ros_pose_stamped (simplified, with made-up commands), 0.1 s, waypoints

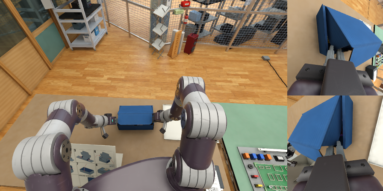R 429 -203 113, 40 45 -80, -13 -84 -53, 13. L 491 8 111, 25 -64 -72, -45 -74 50, 12. Base. Camera 17 -23 918, 61 -18 -77, -29 -96 0
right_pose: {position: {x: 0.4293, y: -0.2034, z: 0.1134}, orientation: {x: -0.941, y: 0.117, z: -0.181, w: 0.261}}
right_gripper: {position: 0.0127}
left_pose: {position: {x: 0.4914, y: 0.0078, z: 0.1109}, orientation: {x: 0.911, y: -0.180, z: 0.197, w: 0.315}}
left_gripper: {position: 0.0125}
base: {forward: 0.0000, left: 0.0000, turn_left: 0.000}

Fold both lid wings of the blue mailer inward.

right_pose: {position: {x: 0.4263, y: -0.2065, z: 0.1170}, orientation: {x: -0.940, y: 0.116, z: -0.180, w: 0.265}}
right_gripper: {position: 0.0237}
left_pose: {position: {x: 0.4902, y: 0.0111, z: 0.1155}, orientation: {x: 0.910, y: -0.179, z: 0.195, w: 0.318}}
left_gripper: {position: 0.0245}
base: {forward: -0.0001, left: -0.0007, turn_left: 0.001}
